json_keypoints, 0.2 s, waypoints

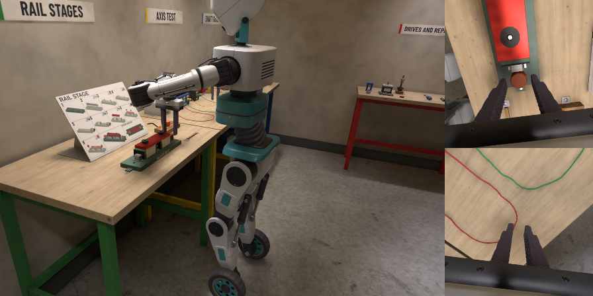R 404 -414 122, 0 0 -100, -77 -64 0, 22. L 360 144 66, 0 0 -100, 100 10 0, 50. Base. Camera -499 1332 588, 40 -83 -38, -89 -45 5
{"right": {"points": [404.7, -414.4, 242.5, 420.8, -400.9, 122.5, 388.0, -427.9, 122.5]}, "left": {"points": [360.0, 144.1, 185.9, 395.2, 147.5, 65.9, 325.1, 140.4, 65.8]}, "base": [0.0, 0.0, 0.000]}

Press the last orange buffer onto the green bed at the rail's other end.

{"right": {"points": [404.3, -414.5, 242.3, 420.9, -400.7, 122.4, 388.1, -427.7, 122.3]}, "left": {"points": [422.8, 63.6, 215.9, 457.9, 67.0, 95.9, 387.8, 60.0, 95.9]}, "base": [0.0, 0.0, -0.001]}
